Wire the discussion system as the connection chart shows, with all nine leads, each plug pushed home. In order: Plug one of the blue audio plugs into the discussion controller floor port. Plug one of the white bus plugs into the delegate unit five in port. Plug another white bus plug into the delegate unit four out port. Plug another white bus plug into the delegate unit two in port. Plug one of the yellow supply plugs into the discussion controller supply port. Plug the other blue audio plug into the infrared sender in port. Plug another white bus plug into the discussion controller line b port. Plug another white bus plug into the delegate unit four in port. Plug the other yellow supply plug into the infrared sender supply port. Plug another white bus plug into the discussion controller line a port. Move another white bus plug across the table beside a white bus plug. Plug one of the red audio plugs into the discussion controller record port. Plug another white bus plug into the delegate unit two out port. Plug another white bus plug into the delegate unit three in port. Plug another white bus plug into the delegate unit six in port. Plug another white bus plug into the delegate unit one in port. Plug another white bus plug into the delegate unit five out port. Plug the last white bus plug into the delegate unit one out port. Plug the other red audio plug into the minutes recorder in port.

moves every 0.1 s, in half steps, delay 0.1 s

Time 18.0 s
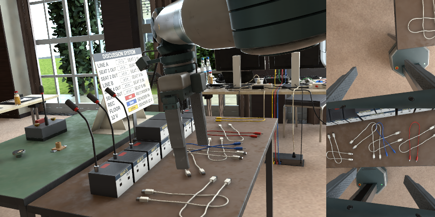C512 R589518602484597483560523577128e678419613 L516563415510599496538500592128e534494337

R433488446452564520500e514536520
R427480449444572520500e517540520
R422472454439578519500
R418464464432582518500
R415458476425586514500
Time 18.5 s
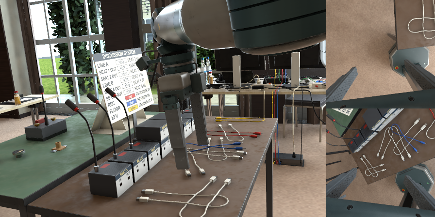C512 R574515591458583463581553525128e681425616 L516563415510599496538500592128e534494337

R414454491420592511500
R414452508412594507500
R417454528405598505500
R423460548400600503500
R433470566394602500500
